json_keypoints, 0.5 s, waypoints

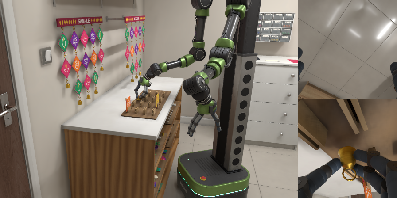R 546 -209 819, 38 30 -87, -62 79 0, 15, tips 0 -17 145, 12 18 146, -12 12 146. L 442 594 900, 0 0 -100, -100 0 0, 126, tips 0 75 145, 12 -74 147, -12 -74 147. Base. Camera 1007 1559 1423, -27 -91 -32, -96 29 1
{"right": {"points": [500.4, -245.1, 923.4, 557.3, -223.1, 818.6, 535.7, -195.4, 818.5], "thumb": [0.0, -17.3, 145.2], "index": [11.5, 17.7, 146.3], "middle": [-11.5, 12.1, 146.1]}, "left": {"points": [442.6, 594.1, 1019.9, 369.2, 593.9, 900.1, 515.3, 593.9, 899.8], "thumb": [0.0, 75.2, 145.4], "index": [11.5, -74.1, 146.5], "middle": [-11.5, -74.1, 146.5]}, "base": [0.0, 0.0, 0.000]}

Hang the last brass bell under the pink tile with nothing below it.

{"right": {"points": [459.0, -328.5, 979.3, 514.4, -310.2, 874.0, 504.1, -293.0, 873.5], "thumb": [0.0, -8.8, 142.2], "index": [11.5, 9.7, 144.3], "middle": [-11.5, 6.8, 144.1]}, "left": {"points": [442.4, 593.8, 1020.0, 369.1, 593.8, 900.1, 515.2, 593.8, 899.9]}, "base": [0.0, 0.1, 0.000]}
